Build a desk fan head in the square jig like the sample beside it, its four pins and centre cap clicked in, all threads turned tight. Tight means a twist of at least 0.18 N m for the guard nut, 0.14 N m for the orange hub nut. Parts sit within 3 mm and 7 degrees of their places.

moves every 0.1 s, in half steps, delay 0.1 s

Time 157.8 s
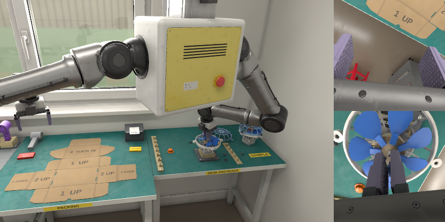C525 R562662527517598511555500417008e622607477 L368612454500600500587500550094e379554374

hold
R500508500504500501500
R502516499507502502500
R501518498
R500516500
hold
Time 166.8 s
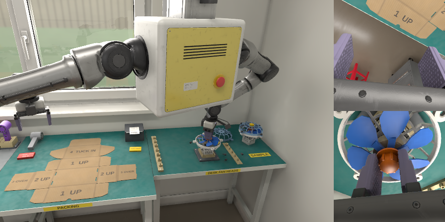C525 R563664527499600500454500411026e626566535 L368612454500600500587500550094e379554374

R500502500500602500500
R500502500500610500500
R500502500500612500500
R500502500500612500500e504506493
R500502500500614500500
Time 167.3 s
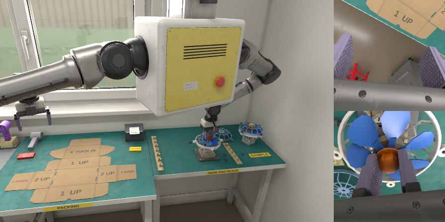C525 R563664527500600501402500481026e628568532 L368612454500600500587500550094e379554374

R500502500500614500500
R500502500500612500500
R500502500500614500500
R500502500500614500500
R500502500500612500500
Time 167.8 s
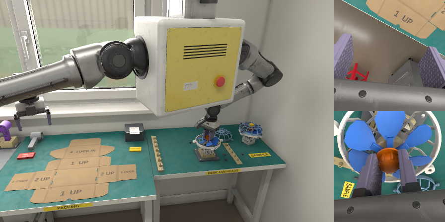C525 R563664527501600501435500576026e629571529 L368612454500600500587500550094e379554374

R500502500500612500500
R500502500500614500500
R500502500500612500500
R500502500500612500500
R500502500500614500500e503510489
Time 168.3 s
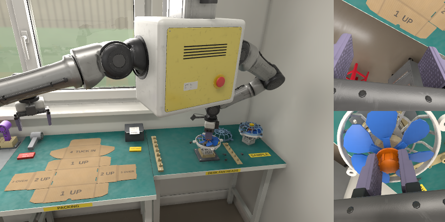C525 R563664527501600500534500594026e631574525 L368612454500600500587500550094e379554374

R500502500500614500500
R500502500500612500500
R500502500500612500500
R500502500500612500500
R500502500500612500500
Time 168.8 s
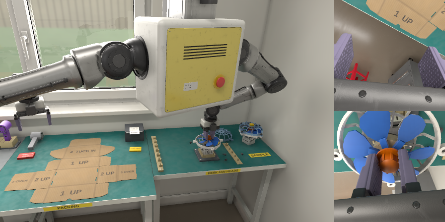C525 R563664527500600499599500517026e632576521 L368612454500600500587500550094e379554374

R500502500500612500500
R500502500500612500500
R500502500500612500500e503514476
R500502500500614500500
R501502502500608500500
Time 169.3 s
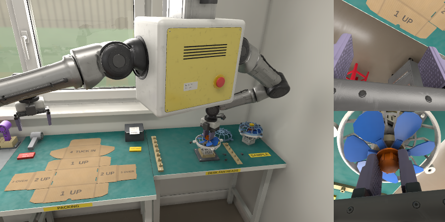C525 R563664527499600499563500423026e634580514 L368612454500600500587500550094e379554374

R500502500500590500500e504528457
R500502500500568500500e502538443
R500502500500538500500
hold
hold
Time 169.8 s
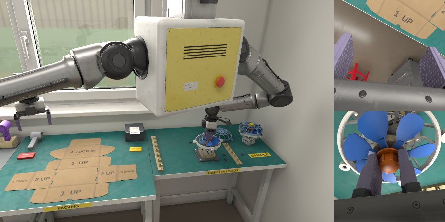C525 R563664527499600500496500400026e635587503 L368612454500600500587500550094e379554374

hold
R500502500500500500510
hold
hold
hold
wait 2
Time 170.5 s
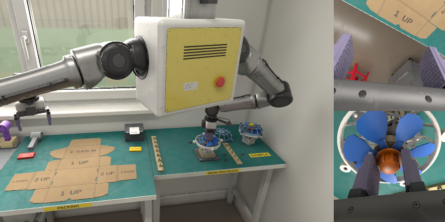C525 R563665527499600500495500400036e635587503 L368612454500600500587500550094e379554374

R501500502500494500500e500502494
R501500502500474500500e498506488
R500500500500448500500
R498500501502420499500
R501500502502400499500
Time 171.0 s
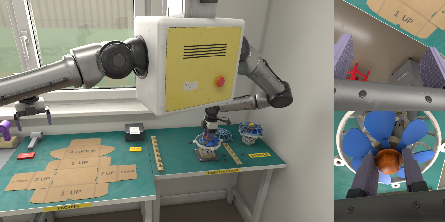C525 R563665527499600500522500403036e634587502 L368612454500600500587500550094e379554374

R500500500500392500500
R499500498500392500500
R500500500500390500500
R500500500500390500500
R500500500500390500500
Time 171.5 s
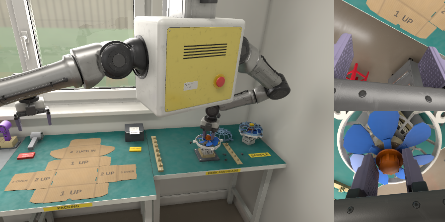C525 R563665527500600500595500469036e634581513 L368612454500600500587500550094e379554374

R502500499500390500500
R500500500500390500500
R500500500500390500500
R500500500500390500500
R500500500500390500500
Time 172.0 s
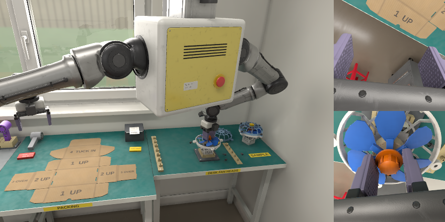C525 R563665527500600500575500566036e633577520 L368612454500600500587500550094e379554374

R500500500500390500500
R500500500500390500500
R500500500500390500500
R500500500500390500500
R500500500500390500500
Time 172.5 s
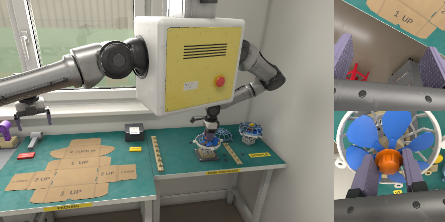C525 R563665527500600500481500598036e631574524 L368612454500600500587500550094e379554374

R500500500500390500500
R500500500500390500500
R500500500500390500500
R500500500500390500500
R500500500500390500500
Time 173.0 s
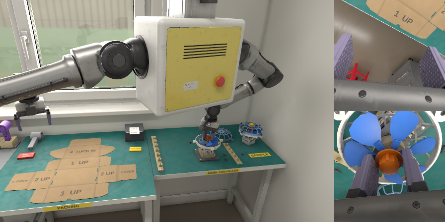C525 R563665528500600500406500534036e629571528 L368612454500600500587500550094e379554374

R500500500500390500500
R500500500500390500500e491488519
R500500500500390500500
R501498502500390500500
R500500500500390500500
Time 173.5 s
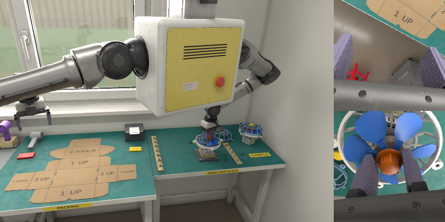C525 R563665528500600500423500436036e627569533 L368612454500600500587500550094e379554374

R500500500500394500500e489488518
R498500501500412500500
R498500501500432500482
R501500498500464500500
R502500499500488500500
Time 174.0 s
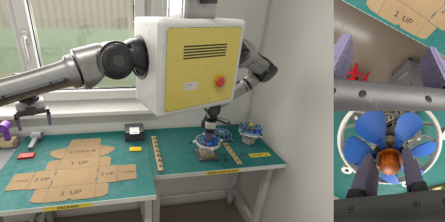C525 R563665527500600500493500400036e625567536 L368612454500600500587500550094e379554374

hold
hold
hold
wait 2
R500500500500526500500
R500500500500554500500
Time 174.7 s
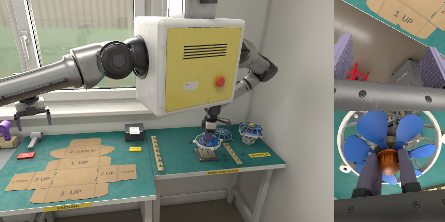C525 R563665527500600500493500400026e625566536 L368612454500600500587500550094e379554374

R500500500500582500500
R500500500500600500500
R500500500500608500500
R500500500500610500500
R501500502500610500500
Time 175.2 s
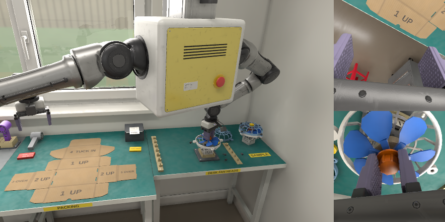C525 R563665527500600500420500440026e627568533 L368612454500600500587500550094e379554374

R501500502500610500500
R500500500500612500500
R500500500502612499500
R500500500502610499500
R501500502500610500500
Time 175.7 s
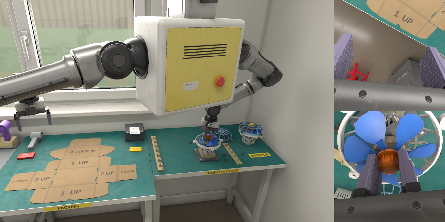C525 R563665527500600500408500539026e629571530 L368612454500600500587500550094e379554374

R501500502500610500500
R501500502500610500500
R500500500502610499500
R500500500502610499500e503506491
R501500502500610500500
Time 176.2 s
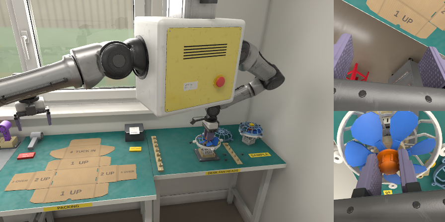C525 R563665527500600500487500599026e631573526 L368612454500600500587500550094e379554374

R501500502500610500500
R500500500500610500500
R500500500500610500500
R500500500500610500500
R500500500500610500500
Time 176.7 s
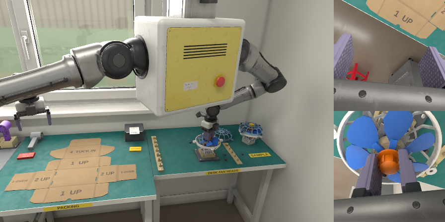C525 R563665527500600500579500562026e632576522 L368612454500600500587500550094e379554374

R500500500500612500500
R500500500500610500500
R500500500500610500500
R500500500500610500500e504516478
R500500500500610500500
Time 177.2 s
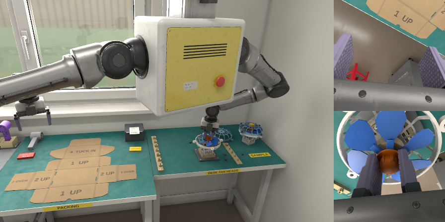C525 R563665527500600500593500463026e634580515 L368612454500600500587500550094e379554374

R500500500500610500500
R500500500500612500500
R500500500500606500500
R498500501500590500500e498532452
R500500500500568500500e494540439
